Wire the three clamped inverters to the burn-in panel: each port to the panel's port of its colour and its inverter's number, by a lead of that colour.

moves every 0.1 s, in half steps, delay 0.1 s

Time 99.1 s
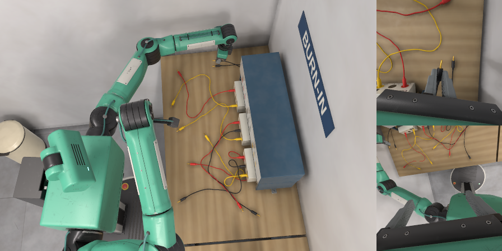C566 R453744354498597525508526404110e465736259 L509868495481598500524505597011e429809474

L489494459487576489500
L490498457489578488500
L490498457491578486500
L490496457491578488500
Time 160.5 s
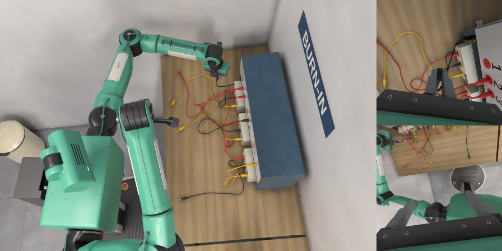C566 R453744354498597525508526404110e465736259 L511859461514599507585492448011e413802479

L529494374510574481500e531504493
L529492374514574480500e535502492
L529492376516572480500
L530500391518566481500
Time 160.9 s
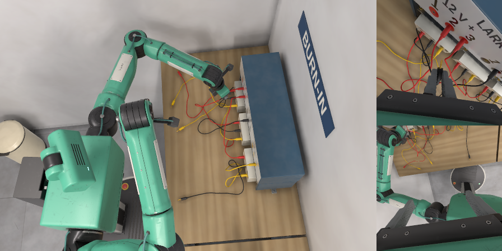C566 R453744354498597525508525404110e465736260 L518859434531595505543491410011e421804478

L534508408519560483500
L540516440514544489500
L540520466506526492500
L531514485502512498500
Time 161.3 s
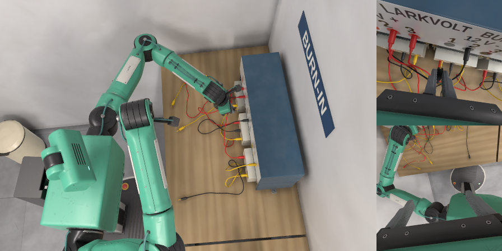C566 R453744354498597525508525404110e465736259 L527864422541591504509500400011e430807474

L519504494
L508498498
hold
hold
